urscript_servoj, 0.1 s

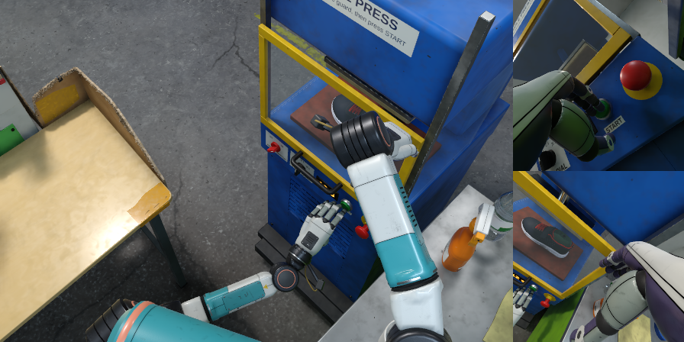R joints 131 4 -81 63 -98 95 -122, 599 75 1196, 0 0 -100, 100 0 0, 93, tips 15 -10 122, 21 103 119, 4 105 123, -13 105 119, -28 101 98. L joints 18 13 -23 89 -105 -31 112, 664 158 759, 93 12 -34, -34 0 -94, 36, tips 15 -21 122, 21 -71 122, 4 -74 123, -13 -74 119, -27 -75 107. Torso joints 271. Camera 93 -156 2013, 35 39 -85, 72 -69 -2
servoj([2.2786, 0.0755, -1.4153, 1.1012, -1.7164, 1.6632, -2.1292]) # right
rq_move(0) # right
set_thumb([0.015, -0.010, 0.122]) # right
set_index([0.021, 0.103, 0.119]) # right
set_middle([0.004, 0.105, 0.123]) # right
set_ring([-0.013, 0.105, 0.119]) # right
set_little([-0.028, 0.101, 0.098]) # right
servoj([0.3198, 0.2246, -0.3990, 1.5498, -1.8239, -0.5384, 1.9625]) # left
rq_move(156) # left
set_thumb([0.015, -0.021, 0.122]) # left
set_index([0.021, -0.071, 0.122]) # left
set_middle([0.004, -0.074, 0.123]) # left
set_ring([-0.013, -0.074, 0.119]) # left
set_little([-0.027, -0.075, 0.107]) # left
set_torso([0.271])

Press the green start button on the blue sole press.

servoj([2.2792, 0.0762, -1.4151, 1.1035, -1.7161, 1.6640, -2.1277]) # right
servoj([0.2239, 0.2225, -0.3672, 1.6799, -1.7783, -0.5167, 1.8695]) # left
rq_move(89) # left
set_thumb([0.015, -0.010, 0.122]) # left
set_index([0.022, -0.095, 0.121]) # left
set_middle([0.004, -0.085, 0.123]) # left
set_ring([-0.013, -0.085, 0.119]) # left
set_little([-0.027, -0.084, 0.106]) # left
